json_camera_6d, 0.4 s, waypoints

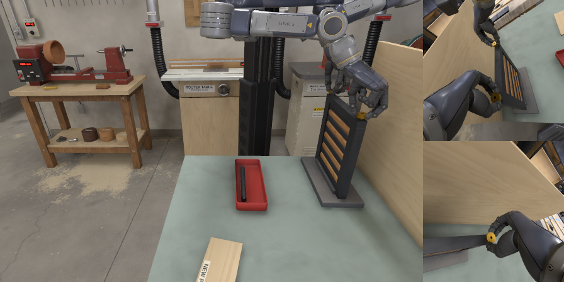R 409 -78 683, 3 88 47, 80 26 -54, 19, tips 15 29 124, 24 64 125, 6 63 125, -9 41 58, -21 40 52. L 424 -180 878, 3 88 47, -31 -44 84, 18, tips 16 -27 124, 24 -60 125, 6 -62 125, -10 -41 58, -21 -41 53. Base. Camera 578, -3 -88 -47
{"right": {"position": [0.409, -0.078, 0.683], "rotation": [0.598, -0.388, 0.701, 0.801, 0.258, -0.540], "gripper": 0.019, "thumb": [0.015, 0.029, 0.124], "index": [0.024, 0.064, 0.125], "middle": [0.006, 0.063, 0.125], "ring": [-0.009, 0.041, 0.058], "little": [-0.021, 0.040, 0.052]}, "left": {"position": [0.424, -0.180, 0.878], "rotation": [-0.952, 0.170, -0.256, -0.306, -0.442, 0.843], "gripper": 0.018, "thumb": [0.016, -0.027, 0.124], "index": [0.024, -0.060, 0.125], "middle": [0.006, -0.062, 0.125], "ring": [-0.010, -0.041, 0.058], "little": [-0.021, -0.041, 0.053]}, "base": [0.000, 0.000, 0.000]}

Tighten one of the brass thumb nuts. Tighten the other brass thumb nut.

{"right": {"position": [0.411, -0.077, 0.681], "rotation": [0.963, -0.154, 0.220, 0.267, 0.448, -0.854], "gripper": 0.005, "thumb": [0.017, 0.049, 0.118], "index": [0.023, 0.056, 0.123], "middle": [0.006, 0.055, 0.122], "ring": [-0.010, 0.041, 0.058], "little": [-0.021, 0.040, 0.052]}, "left": {"position": [0.424, -0.181, 0.880], "rotation": [-0.940, -0.140, 0.312, 0.341, -0.455, 0.823], "gripper": 0.004, "thumb": [0.015, -0.045, 0.119], "index": [0.022, -0.050, 0.122], "middle": [0.006, -0.052, 0.121], "ring": [-0.010, -0.041, 0.058], "little": [-0.021, -0.041, 0.052]}, "base": [0.000, 0.000, 0.000]}
